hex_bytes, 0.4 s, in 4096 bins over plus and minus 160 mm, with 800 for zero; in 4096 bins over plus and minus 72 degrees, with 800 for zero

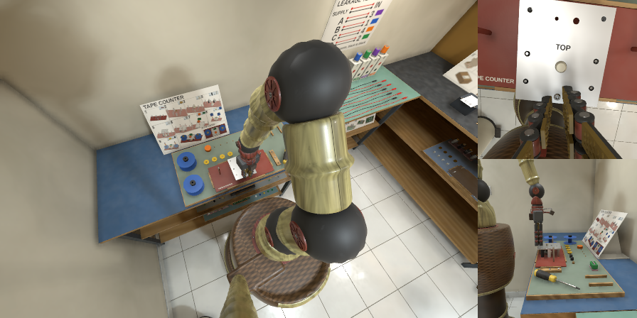R 40 824 377, 0 100 0, 86 0 51, 14. Camera 1728, 0 87 49, 100 0 0

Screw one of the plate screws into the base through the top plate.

81E8238057FE801482E47
